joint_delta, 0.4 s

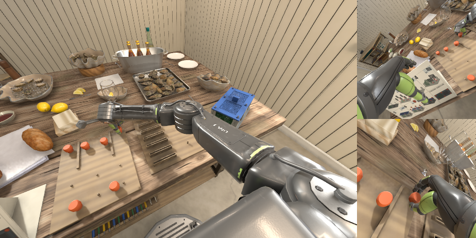R joints 77 -2 -88 57 43 -67 65, 621 70 34, 1 -2 -100, 100 4 1, 30, tips 15 23 124, 23 69 125, 6 67 126, -10 40 66, -22 39 59. L joints 113 93 -71 118 -87 93 -154, 354 414 323, 1 -1 -100, -100 0 -1, 96, tips 15 12 123, 21 -106 124, 4 -106 125, -13 -107 122, -28 -104 102. Torso joints 334. Base. Camera 96 -31 545, 64 -30 -71, -42 -91 0

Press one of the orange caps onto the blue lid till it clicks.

R501500500501500500500483t500499500i500491500m500498499r500500500l500500499 B500500500
